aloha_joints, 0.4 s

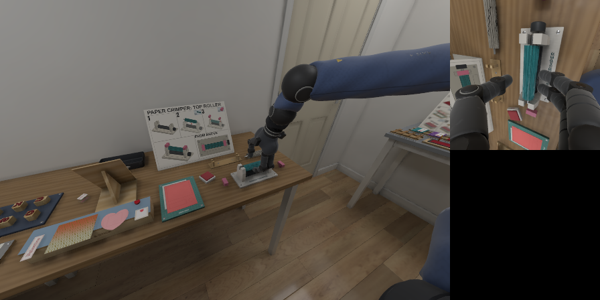R joints 141 58 -125 136 -69 4 -23, 629 -297 90, 38 7 -92, -91 -12 -39, 50, tips 0 -36 176, 15 36 178, -15 37 178. Torso joints 454. Base. Head -15 31. Camera 141 -30 473, 83 -22 -52, -26 -96 0
[2.460, 1.006, -2.180, 2.373, -1.197, 0.066, -0.395, 0.33, 0.000, -0.036, 0.176, 0.015, 0.036, 0.178, -0.015, 0.037, 0.178, 0.454, 0.000, 0.000, 0.000, -0.265, 0.542]

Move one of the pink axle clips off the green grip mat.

[2.457, 0.964, -2.131, 2.284, -1.169, 0.296, -0.311, 0.40, 0.000, -0.042, 0.176, 0.015, 0.040, 0.178, -0.015, 0.041, 0.178, 0.454, 0.000, 0.000, 0.000, -0.265, 0.542]
